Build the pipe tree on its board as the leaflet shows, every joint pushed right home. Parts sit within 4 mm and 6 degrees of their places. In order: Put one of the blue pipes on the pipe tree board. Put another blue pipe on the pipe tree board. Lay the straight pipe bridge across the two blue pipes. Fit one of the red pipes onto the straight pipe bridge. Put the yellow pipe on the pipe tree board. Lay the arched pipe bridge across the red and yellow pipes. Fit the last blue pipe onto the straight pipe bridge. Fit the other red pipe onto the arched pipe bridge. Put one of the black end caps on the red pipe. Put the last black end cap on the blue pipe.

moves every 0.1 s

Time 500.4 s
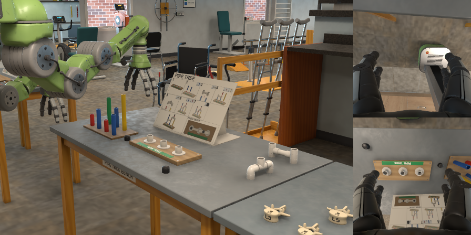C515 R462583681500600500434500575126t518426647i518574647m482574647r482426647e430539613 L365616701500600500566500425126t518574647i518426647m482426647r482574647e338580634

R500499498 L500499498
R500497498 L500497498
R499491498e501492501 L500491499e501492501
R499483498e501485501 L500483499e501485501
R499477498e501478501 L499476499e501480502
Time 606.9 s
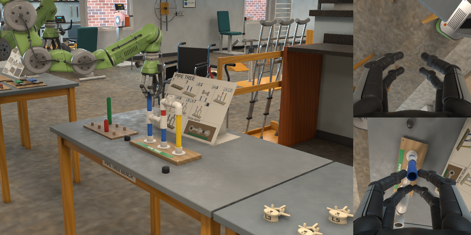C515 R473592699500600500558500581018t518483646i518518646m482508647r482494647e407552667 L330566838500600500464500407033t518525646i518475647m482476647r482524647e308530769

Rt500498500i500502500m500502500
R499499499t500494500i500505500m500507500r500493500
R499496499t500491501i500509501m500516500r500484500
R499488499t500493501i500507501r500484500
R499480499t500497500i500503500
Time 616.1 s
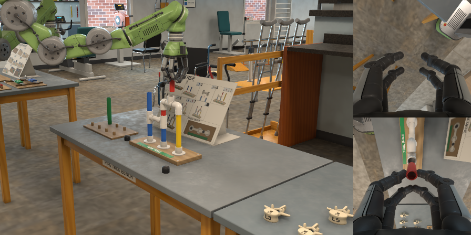C515 R498570667499600500577501564015t518484646i518515646m482506646r482496645e426530655 L330566838500600500464500407033t518525646i518475647m482476647r482524647e308530769

hold
hold
R498499500500500499500
hold
hold
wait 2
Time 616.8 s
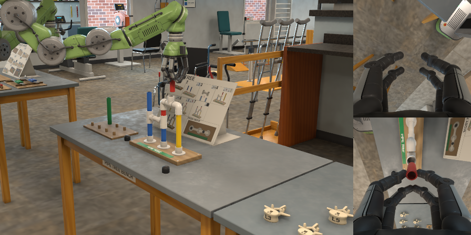C515 R498569667500600500577500564015t518484646i518515646m482506646r482496645e426531655 L330566838500600500464500407033t518525646i518475647m482476647r482524647e308530769

R498499500
hold
R498499500
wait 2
R495504502
R493508503
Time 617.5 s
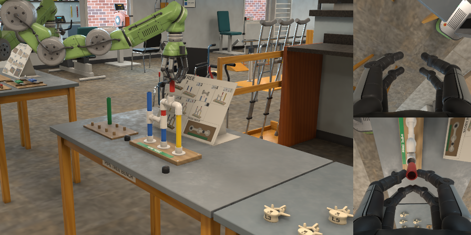C515 R497570668500600500577500564015t518484646i518515646m482506646r482496645e425532655 L330566838500600500464500407033t518525646i518475647m482476647r482524647e308530769

R495508502e498505502
R497506501e500501501
R498506500e500501501
R499507499e500501501
R499508499e501503501
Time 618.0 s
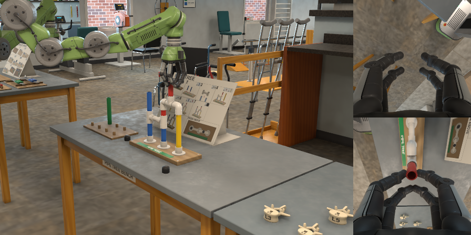C515 R496575669500600500577500564015t518484646i518515646m482506646r482496645e424534656 L330566838500600500464500407033t518525646i518475647m482476647r482524647e308530769

R498509499e500505501
R498511499e500506501
R499510500
R499506500
hold
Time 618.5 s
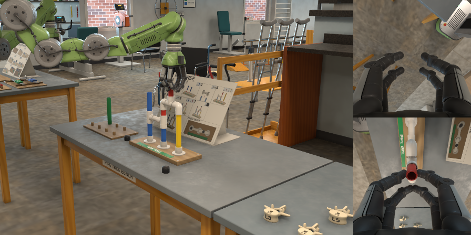C515 R497579669500600500577500563015t518484646i518515646m482506646r482496645e423536656 L330566838500600500464500407033t518525646i518475647m482476647r482524647e308530769

hold
R499503499
Rt500513494i500482492m500483491r500517491
R499502499t500505498i500493498m500494497r500506497
Rt500499500i500501500m500501500r500499500
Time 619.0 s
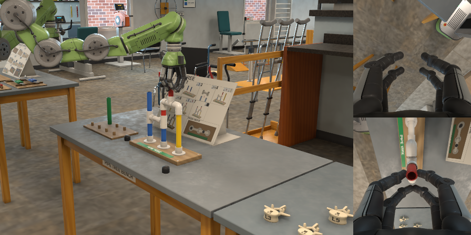C515 R497579669500600500577500563016t518484646i518516646m482507646r482496646e423536655 L330566838500600500464500407033t518525646i518475647m482476647r482524647e308530769

R498501499t500499500i500501500m500501500r500499500
Rt500498500i500502500m500501500r500498500
R499499499t500498500i500502500m500502500r500498500
Rt500494500i500505500m500507500r500493500
Rt500489500i500511500m500517500r500481500
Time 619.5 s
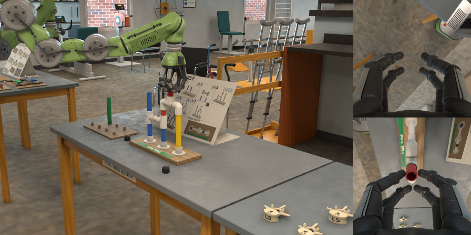C515 R497579669500600500577500564025t518479646i518520646m482512646r482490646e423537656 L330566838500600500464500407033t518525646i518475647m482476647r482524647e308530769

R498497499m500517500r500481500
R498488499t500495500i500506500r500485500
R499479499t500500501r500492500
R499474494t500501500
R498475486t500501500
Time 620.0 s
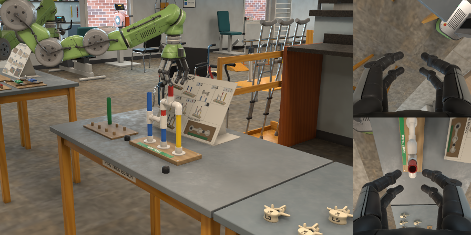C515 R496570667500600500577500564040t518472647i518528646m482527646r482472646e423531655 L330566838500600500464500407033t518525646i518475647m482476647r482524647e308530769

R496484473r500500501
R495495462
R495512458
R495526459
R496537463
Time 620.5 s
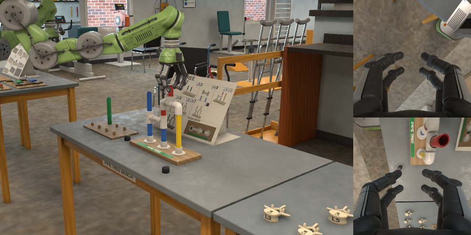C515 R494576647500600500577500564039t518472646i518528646m482527646r482472647e421534646 L330566838500600500464500407033t518525646i518475647m482476647r482524647e308530769

R497542468
R496545473
R496546476
R496547476
R497547477
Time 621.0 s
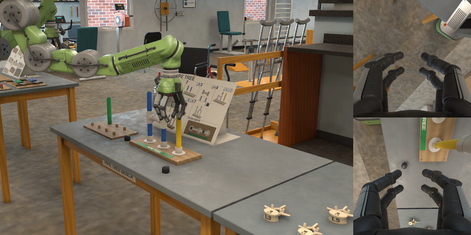C515 R493601633499600500577500564039t518472646i518528646m482527646r482473647e418550639 L330566838500600500464500407033t518525646i518475647m482476647r482524647e308530769

R497548479
R497548479
R497547480
R498545481
R498540485
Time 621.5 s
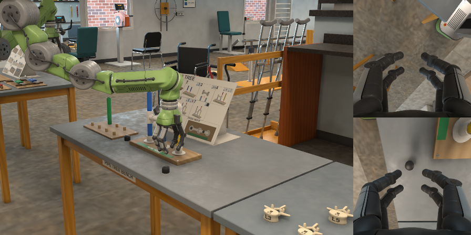C515 R492628622499600500577501563039t518472646i518528646m482527646r482473647e416559635 L330566838500600500464500407033t518525646i518475647m482476647r482524647e308530769

R498533489
R498524494
R499515498
R499506500500501499500
hold
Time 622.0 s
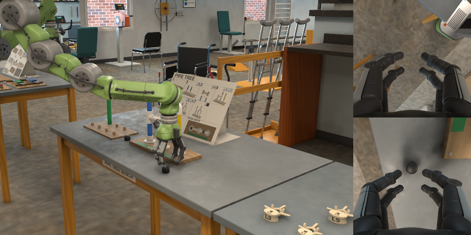C515 R492637620500600500578500563039t518472646i518528646m482527646r482473647e417561633 L330566838500600500464500407033t518525646i518475647m482476647r482524647e308530769

hold
hold
hold
R499508500
R498517500499499500500
R498519500
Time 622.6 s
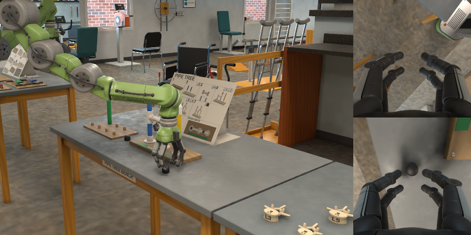C515 R492641620500600500578500563039t518472646i518528646m482527646r482473647e418562633 L330566838500600500464500407033t518525646i518475647m482476647r482524647e308530769

R499514500
R499507500
hold
hold
hold
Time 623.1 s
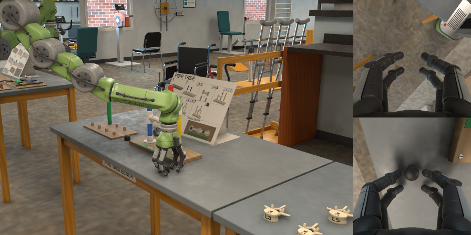C515 R492645620500600500577501563039t518472646i518528646m482527646r482473647e418561633 L330566838500600500464500407033t518525646i518475647m482476647r482524647e308530769

Rt500505500i500495500m500496501r500506500
hold
Rm500496500
Rt500505500i500495500m500495500r500506500
Ri500495500m500494500r500506500
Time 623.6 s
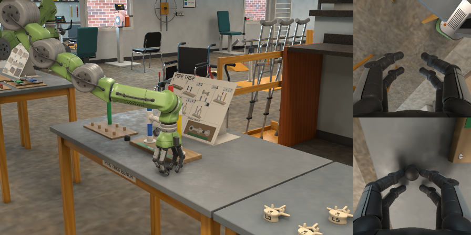C515 R492645620500600499577500563027t518479646i518522646m482522647r482480647e418562633 L330566838500600500464500407033t518525646i518475647m482476647r482524647e308530769

Rt500505500r500506500
Rt500499500i500501500m500495500r500506500
Rt500499500i500501500m500494500r500506500
Rm500494500r500506500
Rm500494500r500506500
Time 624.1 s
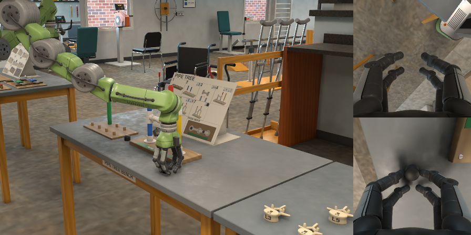C515 R492645620500600499577500563028t518478647i518523647m482514647r482488647e418562633 L330566838500600500464500407033t518525646i518475647m482476647r482524647e308530769

Rm500494500r500506500
Rm500494500r500506500
Rm500494500r500505500
Rt500501500i500499500r500502500
Rt500508498i500489497m500490495r500510495
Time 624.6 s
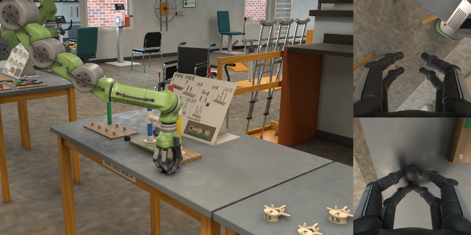C515 R492645620500600499577500563027t518479647i518522647m482508647r482494648e418562633 L330566838500600500464500407033t518525646i518475647m482476647r482524647e308530769

Rt500515495i500479493m500482490r500519490
Rt500519493i500473489m500476486r500525485
Ri500475489
R499494500i500475489r500524486
R499484500
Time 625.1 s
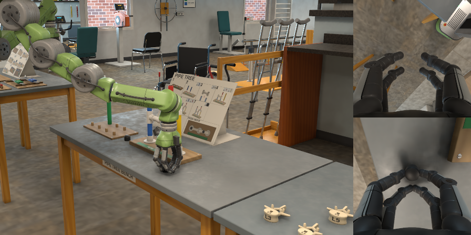C515 R492644620500600499577501563022t518481647i518520646m482506646r482496646e418562633 L330566838500600500464500407033t518525646i518475647m482476647r482524647e308530769

R499472502
R500461505
R500454510
R501450513
R502449514
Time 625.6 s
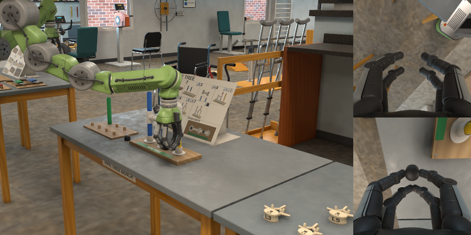C515 R493621625501600499577500563022t518481647i518520646m482506646r482496646e415560635 L330566838500600500464500407033t518525646i518475647m482476647r482524647e308530769

R502449515
R502450515501500501500
R502450516
R502450516
R502449518
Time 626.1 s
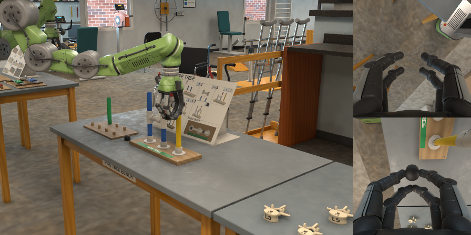C515 R494597633501600500577499563022t518481647i518520646m482506646r482496646e418550639 L330566838500600500464500407033t518525646i518475647m482476647r482524647e308530769

R503450519
R503451520
R503452522
R503454526
R505461530500501500500
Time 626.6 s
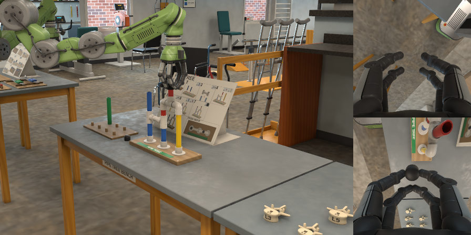C515 R497569646500600500577500563022t518481647i518520646m482506646r482496646e423533644 L330566838500600500464500407033t518525646i518475647m482476647r482524647e308530769

R506470535
R506483537
R505497533
R503507524
R501510514
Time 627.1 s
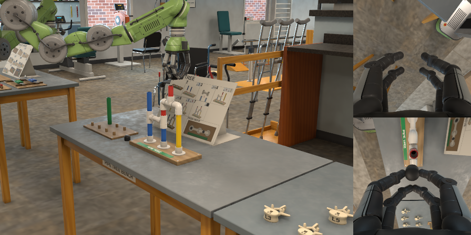C515 R500565662500600499578500563022t518481647i518520646m482506646r482496646e427527653 L330566838500600500464500407033t518525646i518475647m482476647r482524647e308530769

R500507506
R499503500
hold
hold
hold
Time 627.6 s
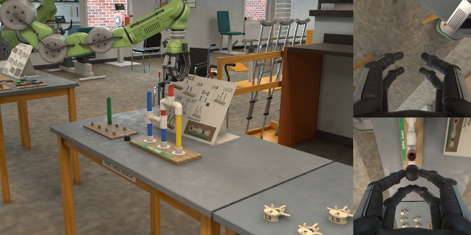C515 R500567664500600500578500563022t518481647i518520646m482506646r482496646e428529654 L330566838500600500464500407033t518525646i518475647m482476647r482524647e308530769

R492502507
R487505513e490504506 Le501501502
R488508511e491504506 Le501502502
R491509507e495506504
R495509503e498506502
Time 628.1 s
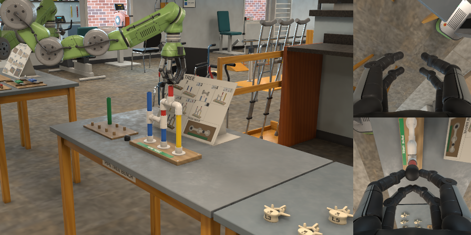C515 R496571669500600500578500563022t518481647i518520646m482506646r482496646e424532656 L330566838500600500464500407033t518525646i518475647m482476647r482524647e308531769

R498508500e500504501
R499509499e501505501
R499510499e501507501
R499511499e499507501
R498512500
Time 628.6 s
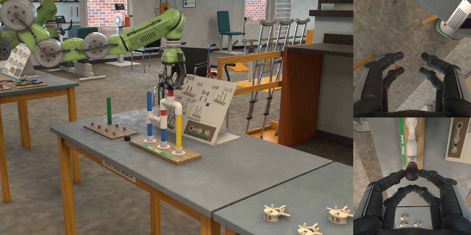C515 R496577669500600500578500563022t518481647i518520646m482506646r482496646e423535656 L330566838500600500464500407033t518525646i518475647m482476647r482524647e308531769

R498507499
hold
hold
hold
Rt500514494i500481493m500482490r500518490
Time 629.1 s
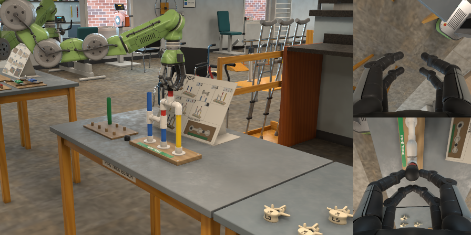C515 R496577669500600500578500563022t518481647i518520646m482506646r482496646e423536655 L330566838500600500464500407033t518525646i518475647m482476647r482524647e308531769

R499502500t500505498i500493498m500494497r500507497
R499501500t500499500i500501500m500501500r500499500
Rt500498500i500501500m500501500r500499500
R498500499t500498500i500501500m500501500r500498500
Rt500498500i500502500m500502500r500498500
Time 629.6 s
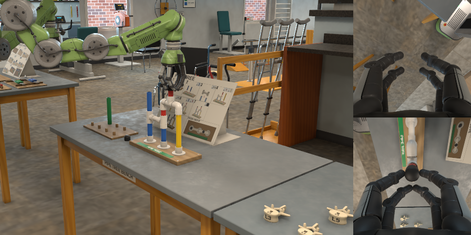C515 R496577669500600500578500563027t518478646i518522646m482508647r482493647e423536656 L330566838500600500464500407033t518525646i518475647m482476647r482524647e308531769

Rt500495500i500505500m500507500r500493500
R499496499t500490500i500511500m500518500r500482500
R499487499t500492500i500509500m500518500r500481500
R497479500t500497500i500504500r500485500
R492478507t500502500i500499500
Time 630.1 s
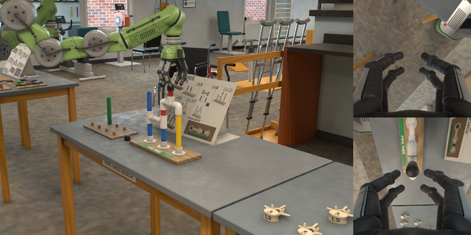C515 R495572669500600500578500563045t518470647i518531647m482526647r482474647e423533656 L330566838500600500464500407033t518525646i518475647m482476647r482524647e308531769

R486482516i500496500
R477489528i500497500
R469496538
R464502542
R463506542
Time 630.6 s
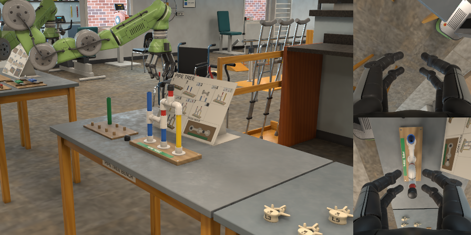C515 R481569688501600500578499563040t518472647i518528647m482528647r482473647e414533662 L330566838500600500464500407033t518525646i518475647m482476647r482524647e308531769

R464511541
R465517540
R466524536
R468531531
R470538525
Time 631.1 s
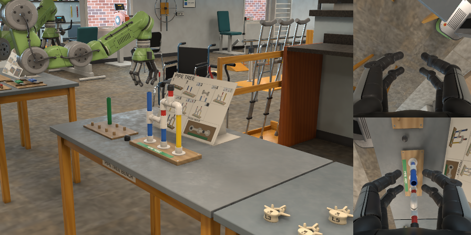C515 R463582708501600499578500563040t518472647i518528647m482528647r482473647e402545670 L330566838500600500464500407033t518525646i518475647m482476647r482524647e308531769

R473544519
R477548513
R480551509
R483552505
R484553503501499500500
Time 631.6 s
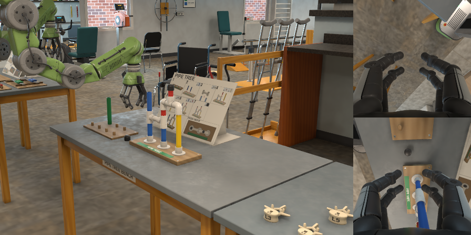C515 R452609715500600499578500563040t518472647i518528647m482528647r482472647e393566670 L330566838500600500464500407033t518525646i518475647m482476647r482524647e308531769

R484552502
R485551503
R489545502
R493537501
R496527500
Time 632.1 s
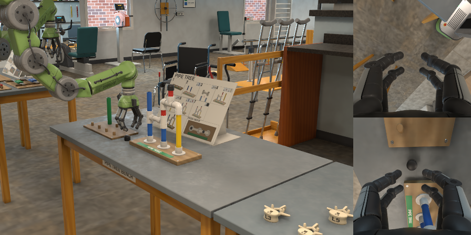C515 R446634716500600500577500563040t518472647i518528647m482528647r482472647e386578668 L330566838500600500464500407033t518525646i518475647m482476647r482524647e308531769

R499517499
R500508499
hold
hold
hold
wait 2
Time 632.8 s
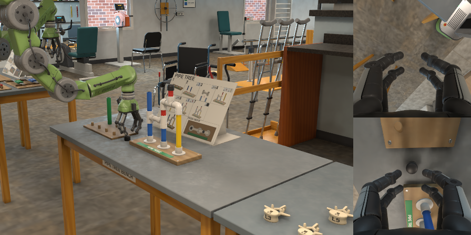C515 R446637716500600500577500563040t518472647i518528647m482528647r482472647e386579667 L330566838500600500464500407033t518525646i518475647m482476647r482524647e308531769

R501499498
hold
hold
Re502482502
Re502482502
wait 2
R499509499
R498518500
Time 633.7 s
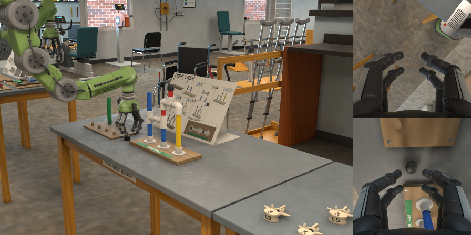C515 R446639716500600500577500563040t518472647i518528647m482528647r482472647e386579667 L330566838500600500464500407033t518525646i518475647m482476647r482524647e308531769

R498519500
R500514499
R500508498500501500500
hold
hold
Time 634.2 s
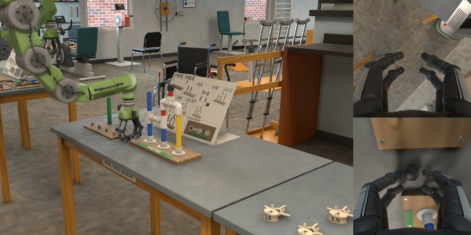C515 R446645716500600500578500563040t518472647i518528647m482528647r482472647e386580667 L330566838500600500464500407033t518525646i518475647m482476647r482524647e308531769

hold
Rt500505500i500495500m500495500r500505500
hold
Rt500505500i500495500m500495500r500505500
Rt500505500i500495500m500495500r500505500
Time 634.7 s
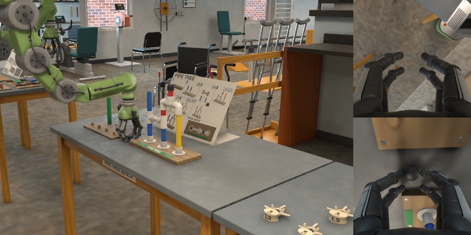C515 R446645716500600500578500563030t518477647i518523647m482523646r482477647e386580667 L330566838500600500464500407033t518525646i518475647m482476647r482524647e308531769

Rt500505500i500495500m500495500r500505500
Rt500505500i500495500m500495500r500505500
Rt500499500i500500499m500495500r500505500
Rm500495500r500505500
Ri500500499m500495500r500505500
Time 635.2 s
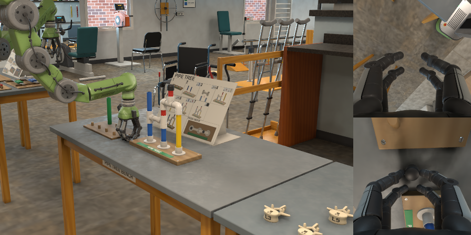C515 R445645716500600500578500563028t518478647i518522646m482516647r482484647e386580667 L330566838500600500464500407033t518525646i518475647m482476647r482524647e308531769

Rm500495500r500505500
Ri500501501m500495500r500505500
Rt500501500m500495500r500505500
Rm500495500r500505500
Rm500495500r500505500
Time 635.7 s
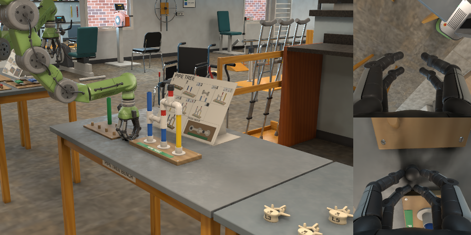C515 R446645716500600500578500563028t518479647i518523647m482509647r482491647e386580667 L330566838500600500464500407033t518525646i518475647m482476647r482524647e308531769

Rm500495500r500505500
Rt500504499i500494498m500495498r500505498
Rt500511496i500483495m500487493r500514493
Rt500502500i500498500m500497500r500503500
Rt500506498i500492497m500491496r500510496
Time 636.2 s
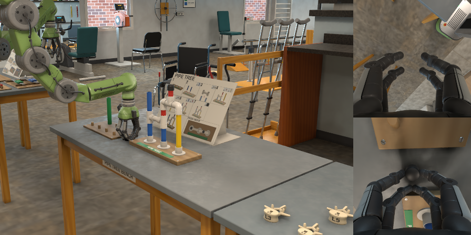C515 R446645716500600500578500563025t518480647i518521647m482507647r482494647e386580667 L330566838500600500464500407033t518525646i518475647m482476647r482524647e308531769

Rt500513495i500482493m500482491r500519490
Rt500518492i500475489m500475485r500525484
Ri500476490r500525485
R500494499t500517493r500524486
R500485499
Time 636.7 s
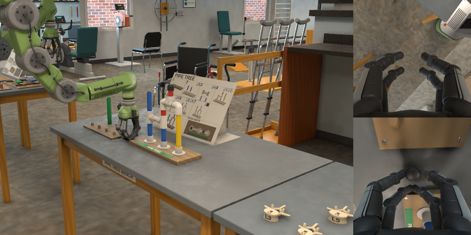C515 R446644716500600500578500563023t518482646i518520646m482506646r482495646e386580667 L330566838500600500464500407033t518525646i518475647m482476647r482524647e308531769

R501473498
R504461497
R506454496
R508450495
R509449494
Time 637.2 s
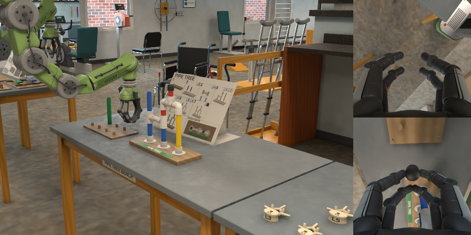C515 R448621715501600500578499563023t518482646i518520646m482506646r482495646e388576668 L330566838500600500464500407033t518525646i518475647m482476647r482524647e308531769

R510449494
R511449494
R511449493
R513450491
R515451489
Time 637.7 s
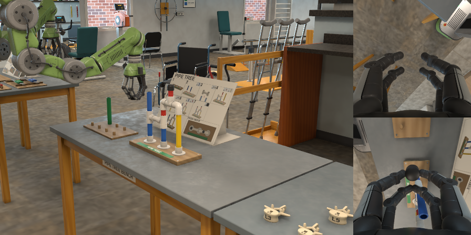C515 R455593712500600500578500563023t518482646i518520646m482506646r482495646e395561670 L330566838500600500464500407033t518525646i518475647m482476647r482524647e308531769

R518453486
R521457481
R526466477
R531478473500499500500
R531490472
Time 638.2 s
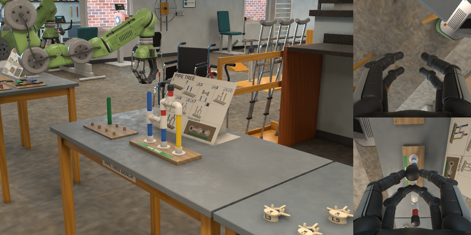C515 R469576700500600500577500563022t518482646i518520646m482506646r482495646e404541668 L330566838500600500464500407033t518525646i518475647m482476647r482524647e308531769

R527501474
R519507480
R510509488
R504507494
hold
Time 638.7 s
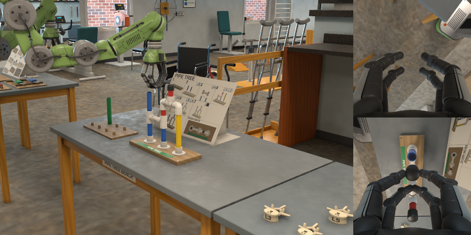C515 R477579693500600500577500563022t518482646i518520646m482506646r482495646e410543665 L330566838500600500464500407033t518525646i518475647m482476647r482524647e308531769

hold
hold
hold
R494503505
R488507511e494505505
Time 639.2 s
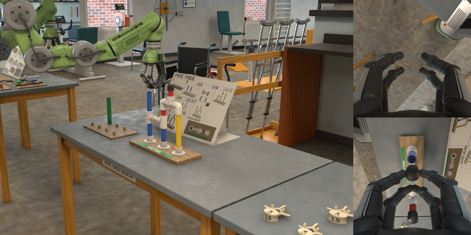C515 R475580695500600500577500563022t518482646i518520646m482506646r482495646e409544666 L330566838500600500464500407033t518525646i518475647m482476647r482524647e308531769

R488509511e493505504
R492509507e496505502
R495509503e498505501
R498508500e500504500
R500508499e501503500
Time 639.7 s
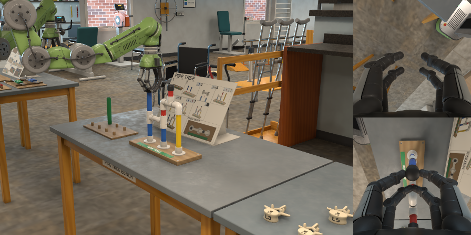C515 R473585698500600500577500564022t518482646i518520646m482506646r482495646e406546667 L330566838500600500464500407033t518525646i518475647m482476647r482524647e308531769

R500510498e500504499
R499512498e499505499
R499512499e499505499
R499507499
hold
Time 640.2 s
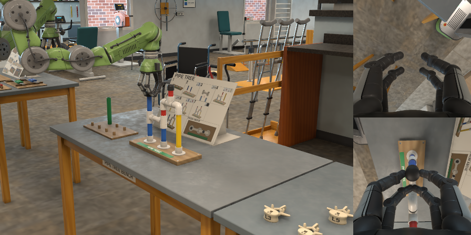C515 R473590698500600500577500563022t518482646i518520646m482506646r482495646e405548666 L330566838500600500464500407033t518525646i518475647m482476647r482524647e308531769

hold
hold
Rt500512495i500482493m500481490r500518490
Rt500504498i500494498m500493497r500507497
R499502498t500499500i500501500m500501500r500499500
